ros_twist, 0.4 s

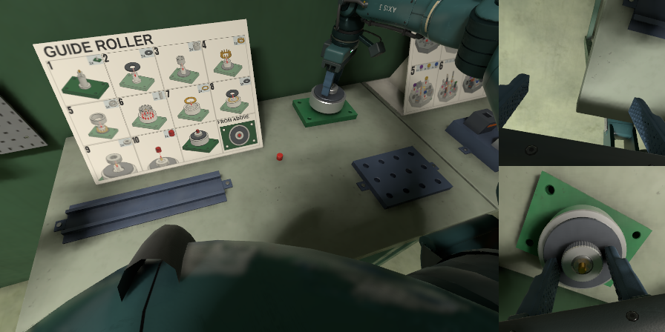R 596 -416 90, 0 0 -100, -59 80 0, 50. L 299 353 146, 0 0 -100, 0 -100 0, 110. Base. Head -17 52. Camera 101 -22 466, 59 -18 -78, -29 -96 0

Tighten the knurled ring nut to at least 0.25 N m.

right_twist: {linear: {x: 0.000, y: -0.001, z: 0.000}, angular: {x: 0.00, y: 0.00, z: 1.81}}
right_gripper: {position: 0.050}
left_twist: {linear: {x: 0.000, y: 0.000, z: 0.000}, angular: {x: 0.00, y: 0.00, z: 0.00}}
left_gripper: {position: 0.110}
cmd_vel: {linear: {x: 0.000, y: 0.000}, angular: {z: 0.000}}
head: {pan: 0.00, tilt: 0.00}
